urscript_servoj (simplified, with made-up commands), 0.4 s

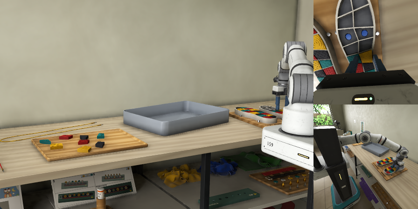R joints 130 68 43 0 68 -30, -422 -568 66, 0 -1 -100, -98 18 0, 46. Torso joints 507. Base. Camera 1224 1017 492, -47 -86 -19, -88 47 1
servoj([2.2756, 1.1899, 0.7585, 0.0074, 1.1856, -0.5261])
rq_move(148)
set_torso([0.507])
set_base([0.000, 0.000, 0.0000])

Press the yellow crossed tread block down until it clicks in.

servoj([2.2785, 1.1988, 0.7418, 0.0074, 1.1948, -0.5292])
rq_move(224)
